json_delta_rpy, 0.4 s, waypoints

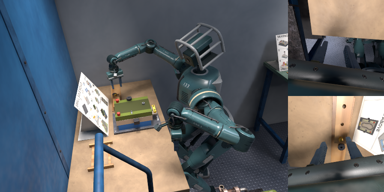R 555 -266 943, 0 0 -100, 93 35 0, 50. L 255 416 984, 0 0 -100, -8 -100 0, 42. Base. Camera 405 1221 1818, -2 -83 -55, -99 8 -8

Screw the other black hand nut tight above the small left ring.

{"right": {"position": {"x": 37.5, "y": -80.9, "z": -75.4}, "rotation": {"roll": -0.3, "pitch": -0.2, "yaw": 1.5}}, "left": {"position": {"x": 0.6, "y": -0.1, "z": 0.0}}, "base": {"forward": -0.1, "left": -0.2, "turn_left": 0.0}}
